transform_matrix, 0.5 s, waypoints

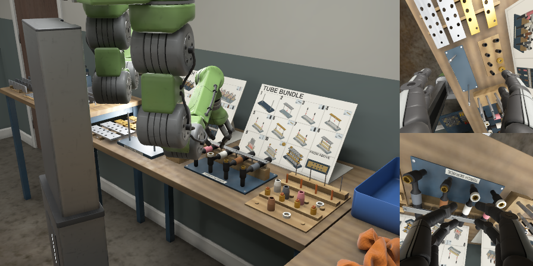R 430 160 988, 23 18 -96, -58 81 1, 32, tips 18 -24 147, 18 24 147, -18 23 147, -18 -24 147. L 302 589 1069, 0 0 -100, 100 -9 0, 126, tips 18 74 147, 18 -74 147, -18 -74 147, -18 74 147. Base. Camera -263 -995 1529, 44 82 -35, 88 -48 0
right matrix: -0.778 -0.583 0.235 0.430 -0.555 0.812 0.179 0.160 -0.295 0.009 -0.955 0.988; gripper: 0.032; thumb: 0.018 -0.024 0.147; index: 0.018 0.024 0.147; middle: -0.018 0.023 0.147; ring: -0.018 -0.024 0.147
left matrix: 0.090 0.996 -0.001 0.302 0.996 -0.090 0.001 0.589 0.001 -0.001 -1.000 1.069; gripper: 0.126; thumb: 0.018 0.074 0.147; index: 0.018 -0.074 0.147; middle: -0.018 -0.074 0.147; ring: -0.018 0.074 0.147
base: 0.000 0.000 0.000

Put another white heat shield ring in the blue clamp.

right matrix: -0.955 0.044 0.295 0.452 0.043 0.999 -0.008 0.017 -0.295 0.005 -0.955 0.983; thumb: 0.018 -0.023 0.147; middle: -0.018 0.024 0.147; ring: -0.018 -0.023 0.147
left matrix: 0.090 0.996 -0.001 0.301 0.996 -0.090 0.001 0.588 0.001 -0.001 -1.000 1.069
